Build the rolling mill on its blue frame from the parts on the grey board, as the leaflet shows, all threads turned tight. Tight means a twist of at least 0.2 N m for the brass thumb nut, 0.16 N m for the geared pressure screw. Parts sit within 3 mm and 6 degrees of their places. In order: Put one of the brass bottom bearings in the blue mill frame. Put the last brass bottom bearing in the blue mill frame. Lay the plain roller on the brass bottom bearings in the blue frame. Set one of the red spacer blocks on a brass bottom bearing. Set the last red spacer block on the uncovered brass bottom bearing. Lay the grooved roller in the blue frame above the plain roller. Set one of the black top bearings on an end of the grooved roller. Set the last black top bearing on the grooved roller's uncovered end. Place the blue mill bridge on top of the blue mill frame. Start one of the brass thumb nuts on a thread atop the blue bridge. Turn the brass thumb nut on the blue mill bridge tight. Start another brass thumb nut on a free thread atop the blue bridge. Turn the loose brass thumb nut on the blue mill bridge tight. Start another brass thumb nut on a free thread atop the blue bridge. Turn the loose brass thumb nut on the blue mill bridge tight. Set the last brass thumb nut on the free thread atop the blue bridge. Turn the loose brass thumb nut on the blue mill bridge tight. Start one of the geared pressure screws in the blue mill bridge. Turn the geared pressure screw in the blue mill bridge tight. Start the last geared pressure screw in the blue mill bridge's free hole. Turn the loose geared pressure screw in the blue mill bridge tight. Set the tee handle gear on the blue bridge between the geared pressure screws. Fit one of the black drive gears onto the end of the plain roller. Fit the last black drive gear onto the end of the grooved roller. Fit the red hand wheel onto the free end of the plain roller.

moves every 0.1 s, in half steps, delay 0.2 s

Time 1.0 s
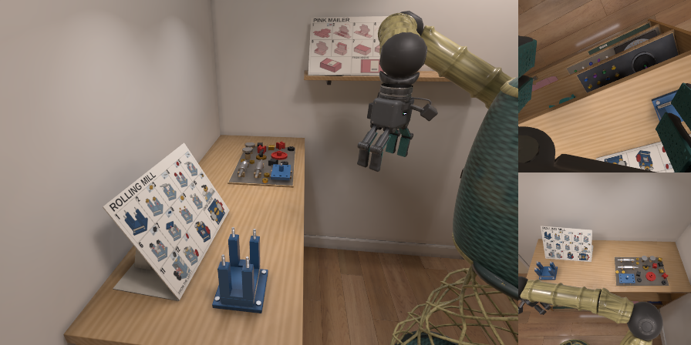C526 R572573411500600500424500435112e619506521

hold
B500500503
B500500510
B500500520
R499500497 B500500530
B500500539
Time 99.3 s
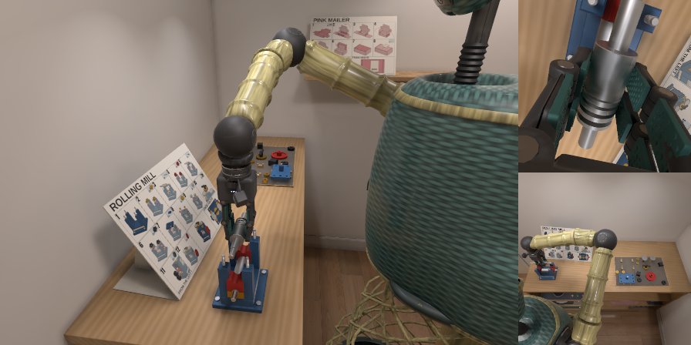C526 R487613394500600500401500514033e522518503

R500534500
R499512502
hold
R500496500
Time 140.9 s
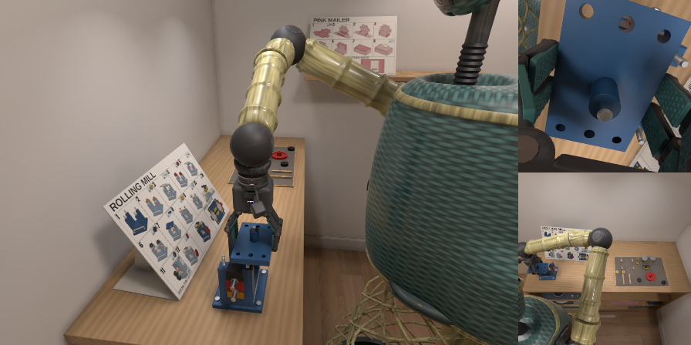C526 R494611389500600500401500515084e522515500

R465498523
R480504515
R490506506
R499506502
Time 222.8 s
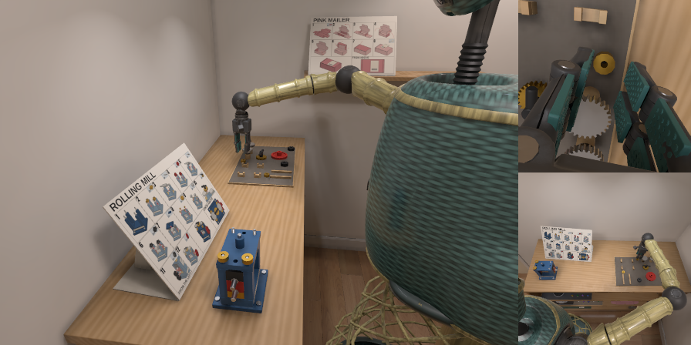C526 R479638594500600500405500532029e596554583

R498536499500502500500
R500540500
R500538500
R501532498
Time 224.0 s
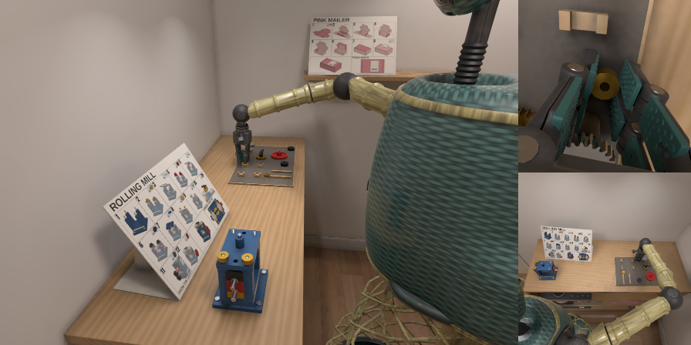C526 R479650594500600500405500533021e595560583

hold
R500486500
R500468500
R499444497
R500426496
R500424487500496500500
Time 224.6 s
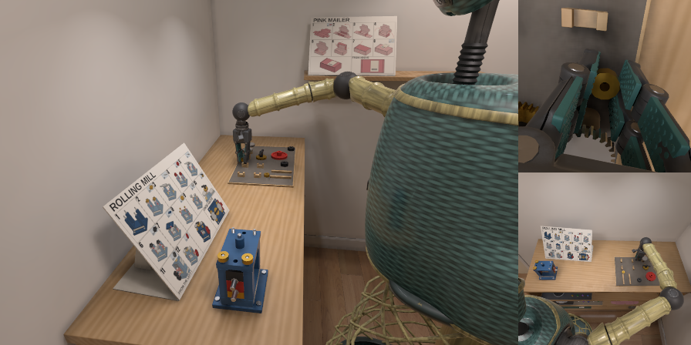C526 R479646595500600500406500533021e596557583

R501438470500492500500
R501458441501484498500
R499476413501472498500
R498480391500456500500
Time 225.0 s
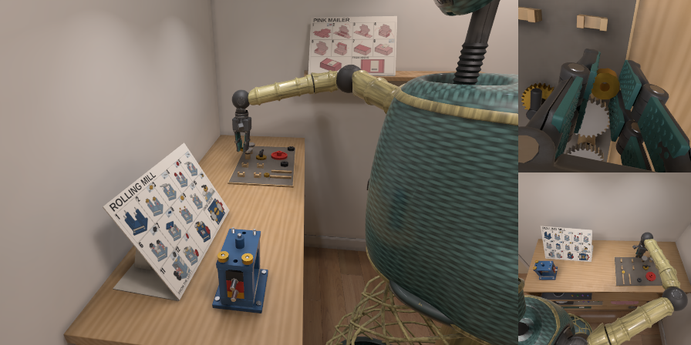C526 R479631588500600500404500526021e598551583

R500482378498444499500e495494497
R503480373498438499500e486496496
R503482373498438499500
R500482374498438499500
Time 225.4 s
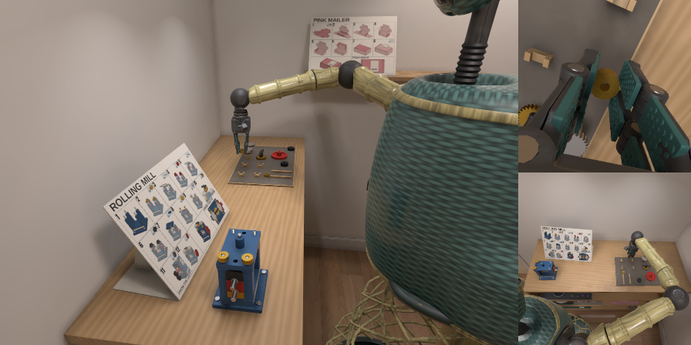C526 R479627562500600501401500487021e597548582

R499480371498438499500
R501480372498438499500
R501482372500438500500
R500482374500438500500e452494480
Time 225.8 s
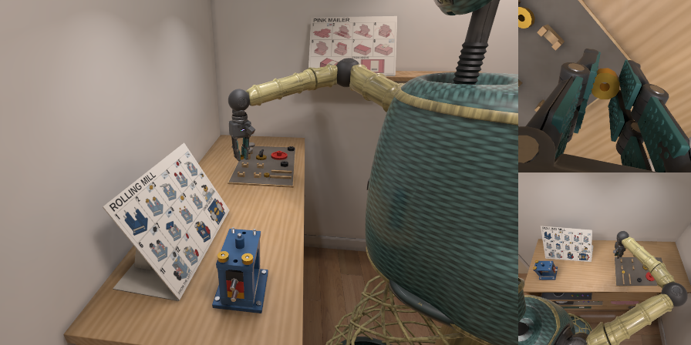C526 R480623538500600500414500448021e590544579

R500482374498438499500
R500482374498438499500
R501482372500438500500
R501482372500438500500
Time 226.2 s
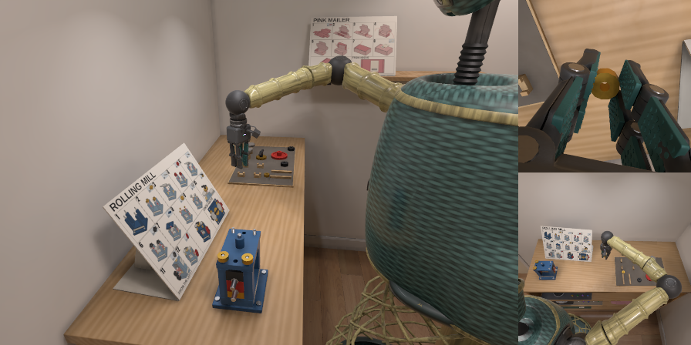C526 R480619510500600500448500415021e579542574

R500480374498438499500e429494458
R502482375498438499500e428498455
R502482375500438500500e426496450
R503482373500438500500
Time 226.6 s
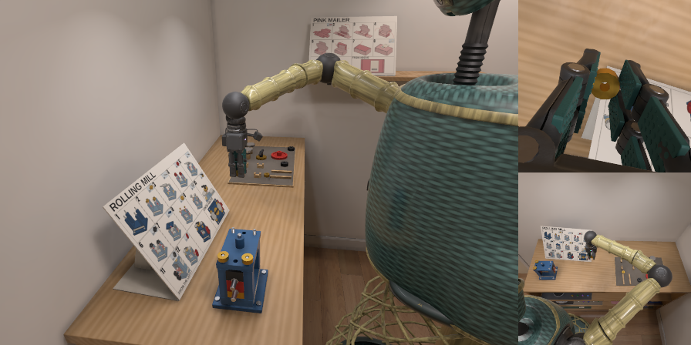C526 R480615482500600500493500400021e564540565

R501482372498438499500
R500482374498438499500
R501482377500440500500
R501482377500440500500
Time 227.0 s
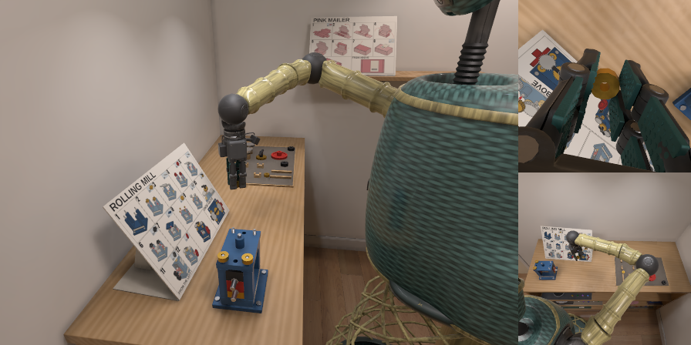C526 R481611454500600500540500408021e547538551

R502482375498438499500
R503482377498444499500
R501484385499454502500e441504419
R502494408499474502500
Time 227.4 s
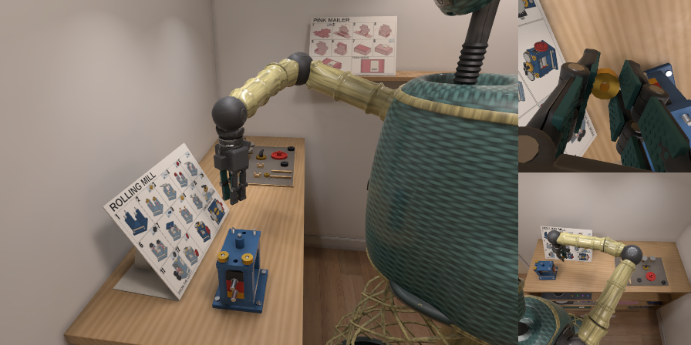C526 R481607423501600500580500440021e531536532

R503506433500490500500
R501516465
R500522487
R499516497
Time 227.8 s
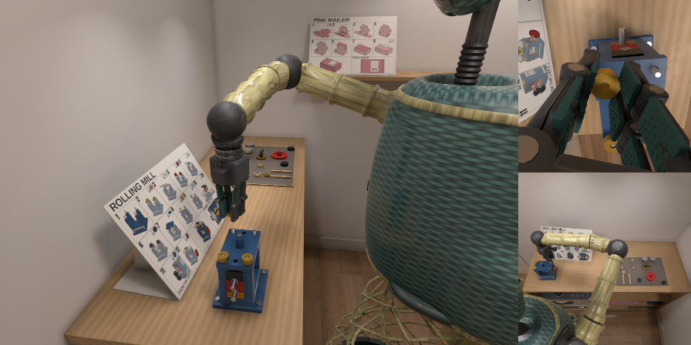C526 R482607408500600501587500451021e523537520

hold
hold
hold
hold
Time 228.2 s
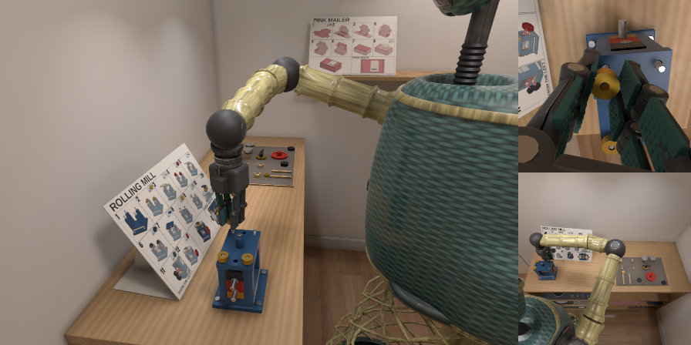C526 R482609407500600500587500451021e523539520

hold
R503500504
hold
hold
hold
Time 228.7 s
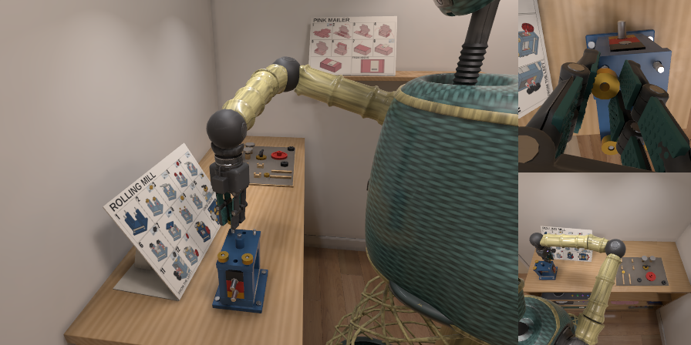C526 R482609408500600500587500451021e523539520

hold
R500506500
R500514500
R499516497
R500516496
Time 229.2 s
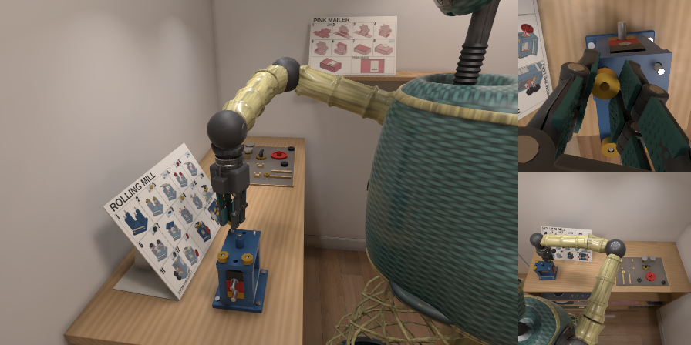C526 R482611408500600501587500451021e523539520

R499514497
R500514500
R500512500
R500510500
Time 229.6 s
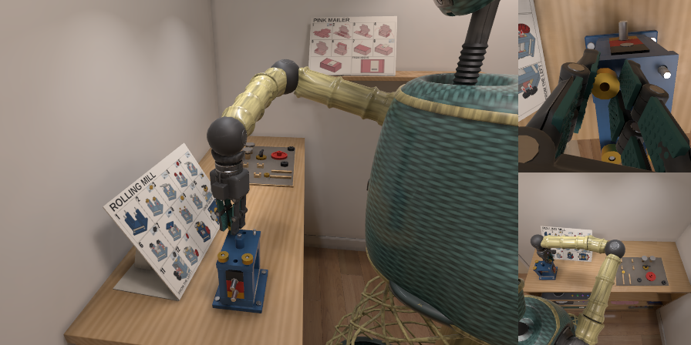C526 R482614407500600501587500451021e522541520

hold
R500502500
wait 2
R500502500500522500500
R500502500500550500500
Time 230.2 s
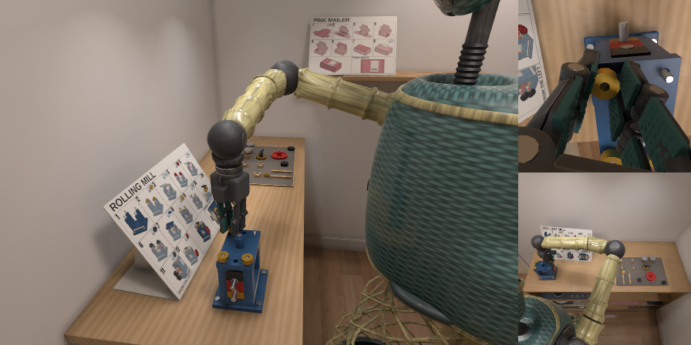C526 R482615408500600500587500451021e522542520

R500502500499574502500
R500502500499594502500
R501502498500604500500
R501502498500604500500
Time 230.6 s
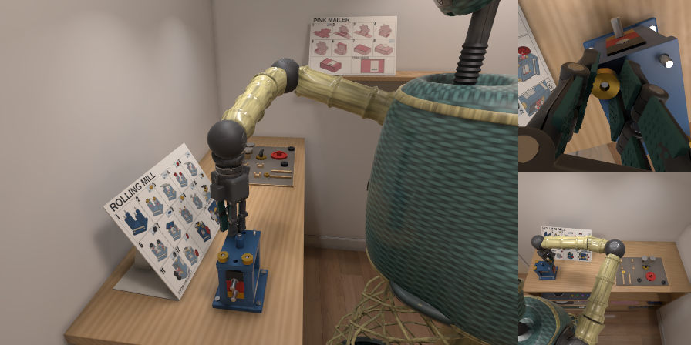C526 R482615408500600500550500413021e523538519

R501502498500602500500
R501502498500604500500
R501502498500604500500
R501502498500604500500
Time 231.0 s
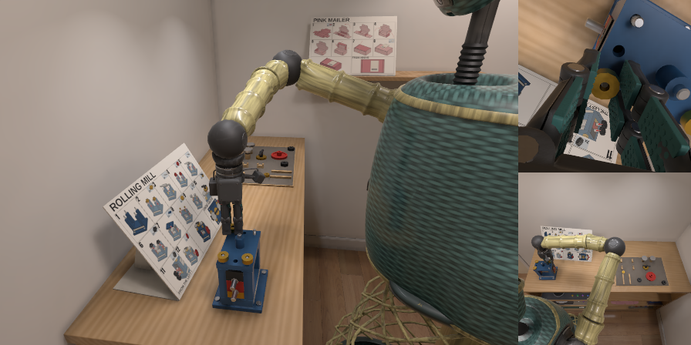C526 R482615408500600500473500404021e524530517

R501502498500602500500
R501502498500602500500
R501502498500604500500
R501502498500604500500
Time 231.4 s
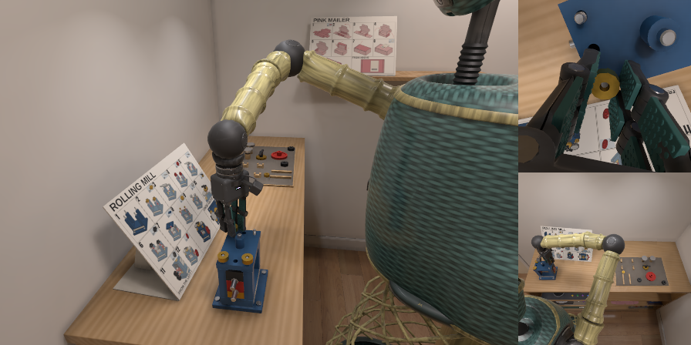C526 R482616408500600500413500451021e525522514

R499500497500604500500
R499500497500604500500
R499500497500604500500
R499500497500606500500
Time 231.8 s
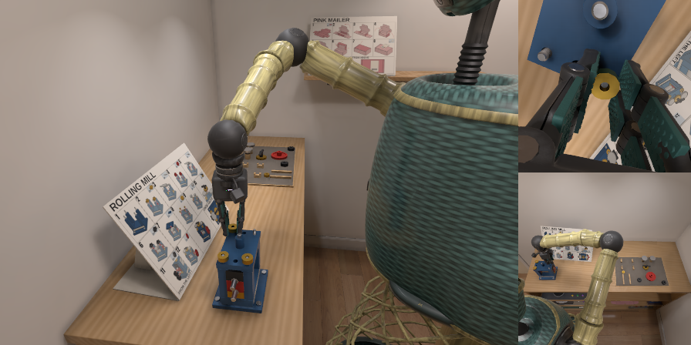C526 R482616408500600500402500518021e528513510

R499500497500608500500
R499500497500608500500
R499500497500608500500
R499500497500608500500
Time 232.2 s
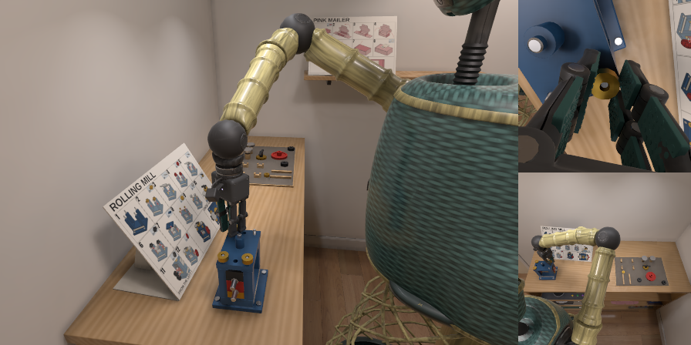C526 R482616408500600500446500584021e531503503

R499500497500608500500
R499500497500610500500e524440440
R499500497500610500500
R500500496500608500500
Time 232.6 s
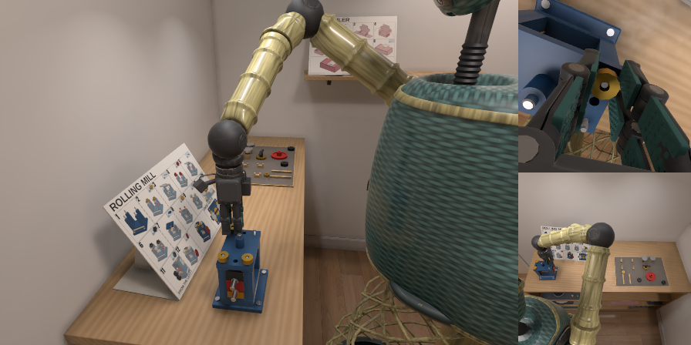C526 R482616408501600500525500597021e535491492

R500500496500608500500
R500498496500608500500e531446420
R500498496500606500500e526458431
R500498496502598501500e513480462
